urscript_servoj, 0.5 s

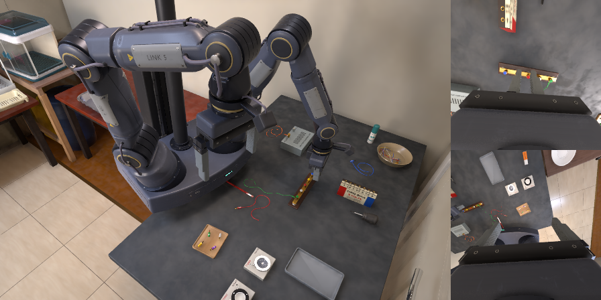R joints -37 15 -12 70 -15 103 22, 415 -150 486, 0 0 -100, 0 -100 0, 110. L joints -29 41 -57 121 32 24 -26, 384 311 99, 8 6 -99, 34 -94 -3, 18. Torso joints 584. Base. Camera 723 -421 882, -56 48 -67, 64 77 1
servoj([-0.6386, 0.2652, -0.2158, 1.2240, -0.2697, 1.8000, 0.3834]) # right
rq_move(0) # right
servoj([-0.5088, 0.7127, -1.0031, 2.1198, 0.5531, 0.4191, -0.4531]) # left
rq_move(213) # left
set_torso([0.584])
set_base([0.000, 0.000, 0.0000])

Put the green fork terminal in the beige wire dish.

servoj([-0.6382, 0.2663, -0.2158, 1.2217, -0.2691, 1.8008, 0.3827]) # right
servoj([-0.6027, 0.8080, -0.8462, 2.1921, 0.6191, 0.3843, -0.3816]) # left
set_base([0.000, 0.000, -0.0001])
